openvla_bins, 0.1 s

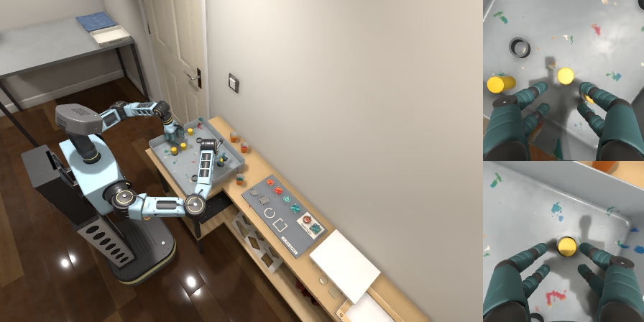R -135 -3 1396, 10 32 94, 88 41 -23, 44, tips 19 -30 131, 19 30 131, -19 30 131, -19 -29 131. L -375 -126 1448, 20 65 73, -33 75 -58, 45, tips 19 30 131, 19 -31 131, -19 -30 131, -19 30 131. Base. Camera 1174, 8 -60 -79

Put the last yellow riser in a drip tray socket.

112 119 131 137 133 125 101 128 128 128 128 128 128 128 128 128 128 128 128 135 120 135 128 136 143 103 128 128 128 128 128 128 128 128 128 128 128 128 128 128 128
